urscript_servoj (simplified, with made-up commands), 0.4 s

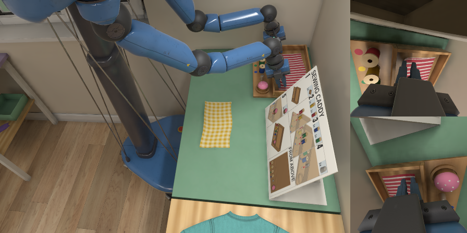R joints -30 36 50 -10 -70 122, 633 62 51, 32 0 -95, -95 0 -32, 13. L joints 9 21 74 2 -76 82, 632 289 51, 33 1 -94, 94 0 33, 13. Torso joints 693. Base. Camera 432 -854 1026, -21 58 -79, 98 15 -15
right: servoj([-0.5231, 0.6205, 0.8766, -0.1698, -1.2132, 2.1320])
right: rq_move(220)
left: servoj([0.1496, 0.3641, 1.2968, 0.0435, -1.3291, 1.4236])
left: rq_move(220)
set_torso([0.693])
set_base([0.000, 0.000, 0.0000])

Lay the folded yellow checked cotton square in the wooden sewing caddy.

right: servoj([-0.4895, 0.4383, 1.3276, -0.1319, -1.4998, 2.0534])
left: servoj([0.0742, 0.2650, 1.5912, 0.0144, -1.5562, 1.5041])
